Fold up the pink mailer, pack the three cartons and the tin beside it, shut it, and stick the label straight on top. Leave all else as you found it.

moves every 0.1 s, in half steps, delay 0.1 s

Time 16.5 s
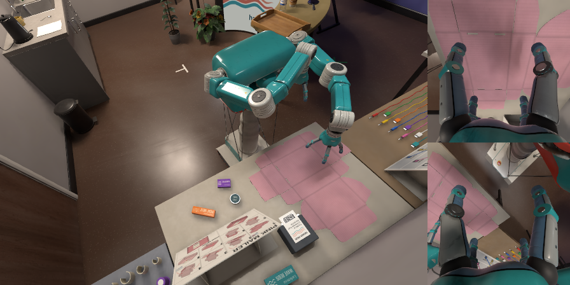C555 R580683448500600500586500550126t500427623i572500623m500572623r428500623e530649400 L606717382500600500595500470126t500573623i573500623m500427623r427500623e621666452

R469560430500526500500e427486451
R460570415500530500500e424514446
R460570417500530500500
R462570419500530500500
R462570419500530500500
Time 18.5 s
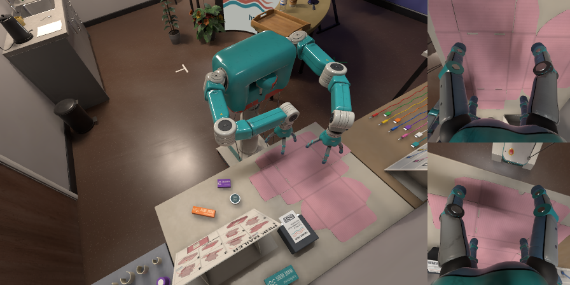C555 R560723402500600500600500495126t500427623i572500623m500572623r428500623e491667380 L606717381500600500595500470126t500573623i573500623m500427623r427500623e621666452

Rt500504502i498500501m500498501r502500501
Rt500521507i490500504m500490504r510500504
Rt500549508i471500508m500471508r529500508
Rt500571498i453500507m500453507r547500507
Rt500576480i453500503m500453503r547500503
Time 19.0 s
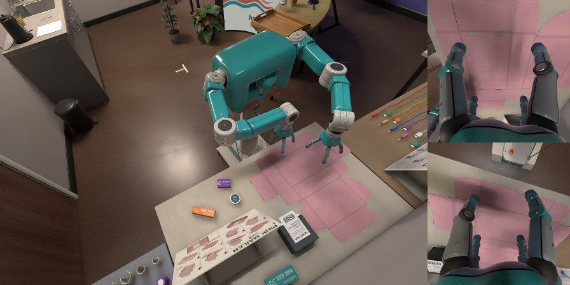C555 R560723402500600500600500495085t500459632i557500629m500557629r443500629e491667380 L606717381500600500595500470126t500573623i573500623m500427623r427500623e621666452

Rt500551479i468500500m500468500r532500500
hold
Rt500505496i497500499m500497499r503500499
Rt500501499i497500495m500494494r503500495
Rt500492505i496500482m500492481r504500482
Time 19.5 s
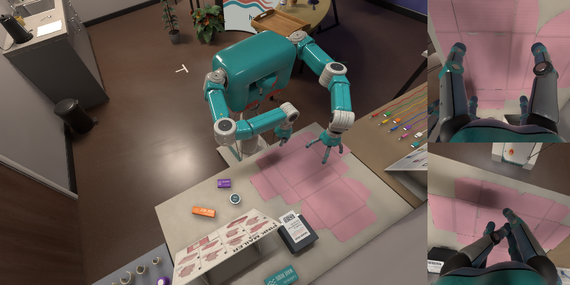C555 R560723402500600500600500495000t500518615i519500630m500523631r481500630e491667380 L606717381500600500595500470126t500573623i573500623m500427623r427500623e621666452

Rt500485508i498500467m500494467r502500467
Rt500484508i504500466m500499465r495500466
Rt500484507i508500478m500497474
Ri506500490r494500490
Rt500497501m500502497
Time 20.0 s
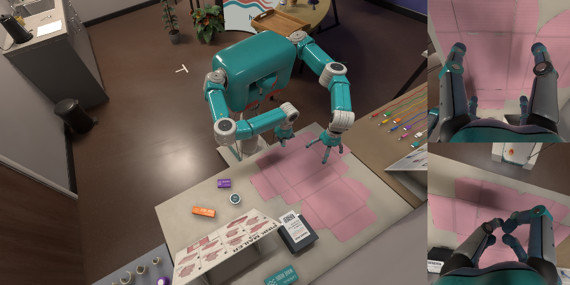C555 R560723402500600500600500495003t500502622i517500593m500518595r483500592e491667380 L606717381500600500595500470126t500573623i573500623m500427623r427500623e621666452

Rm500501497r499500499
R493502481500496500500i501500499m500500497 L516504503t500492500i492500500m500508500r508500500
R480510440500486500500m500500498 L548518507t500488500i488500500m500512500r512500500
R473520408500480500500 L574528509t500489500i489500500m500511500r511500500
R469522398500478500500 L584532508t500491499i490500499m500511499r510500499
